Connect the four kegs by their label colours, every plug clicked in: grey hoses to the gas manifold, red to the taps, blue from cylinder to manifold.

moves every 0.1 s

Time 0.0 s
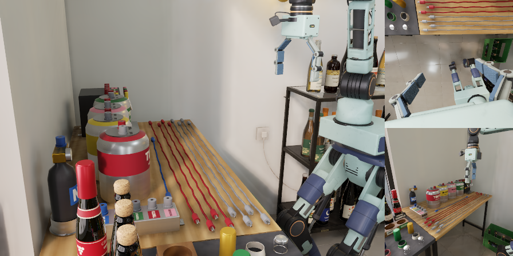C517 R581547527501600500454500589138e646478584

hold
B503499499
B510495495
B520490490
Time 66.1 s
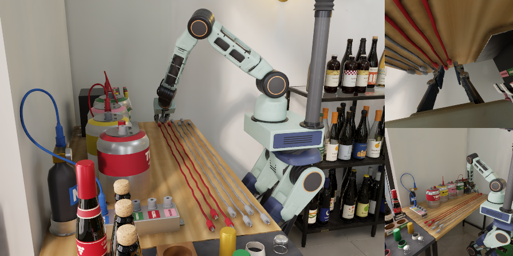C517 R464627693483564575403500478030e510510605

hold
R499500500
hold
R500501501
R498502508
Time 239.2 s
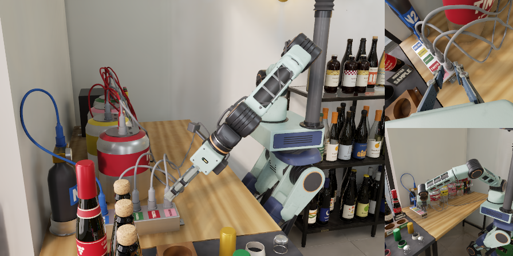C517 R492616477439577519531501595030e583529528

R523484497501499498500
R525475505503496496500
R523469516505493493500
R517470531507491490500
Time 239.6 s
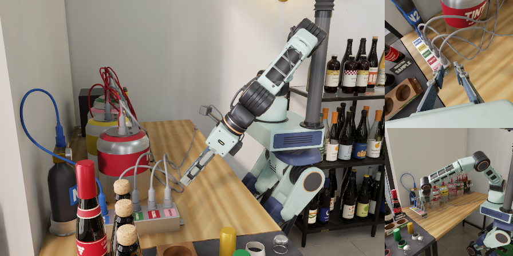C517 R502605481444581518522494597030e588518534

R511477545509489488500
R505488556509488487500
R502498563509488487500e490463535
R500503566510488487500
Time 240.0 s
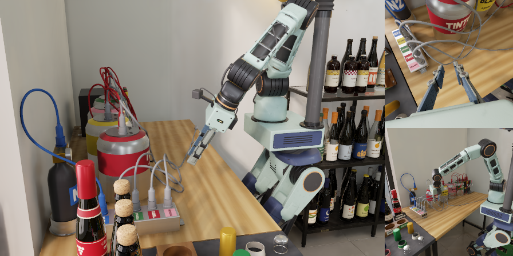C517 R504601507456588520501478598030e586499549

R500505567511488487500
R500505568510488487500
R500505566510488487500
R500505565510488487500
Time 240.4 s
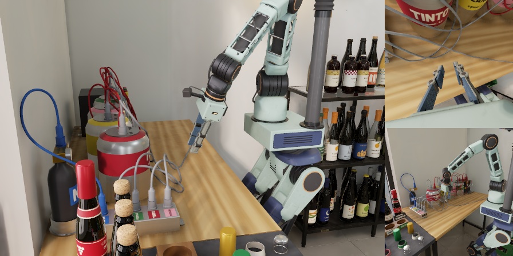C517 R505603536469592526477467591030e578488565

R500506565510488487500
R500506566510488486500
R500505565510488487500
R500506565510488487500
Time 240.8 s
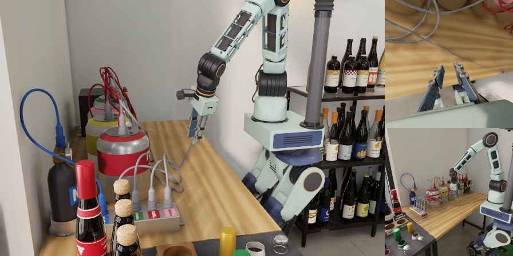C517 R505605561481592533456462581030e572482577

R501506566510488487500e491497511
R500506567510488487500
R500506566510487487500
R500506565510487488500
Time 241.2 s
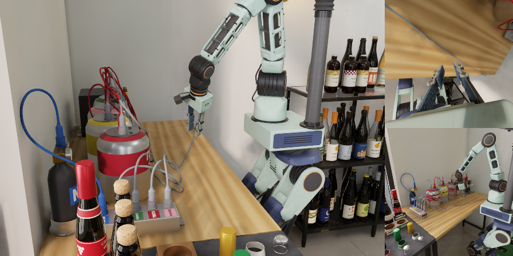C517 R505608594493589544431464563030e567481582

R501506565511488488500
R501506565511488487500
R501506566510487487500
R500506565510487488500
